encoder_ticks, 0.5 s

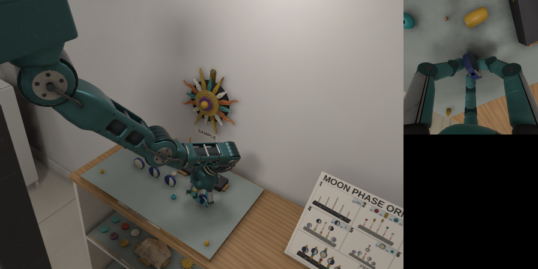R joints 32 37 38 23 -105 31, 474 -188 52, 8 -1 -100, 44 -90 4, 21, tips 0 -19 152, 16 9 152, -16 9 152. Torso joints 824. Base. Camera -302 -552 952, 72 37 -58, 50 -86 8
2408,2470,2477,2306,851,2397,21,0,-19,152,16,9,152,-16,9,152,824,0,0,2048

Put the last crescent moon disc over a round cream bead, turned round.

2407,2457,2520,2310,824,2410,1,0,-11,150,8,5,148,-9,5,149,824,0,0,2048
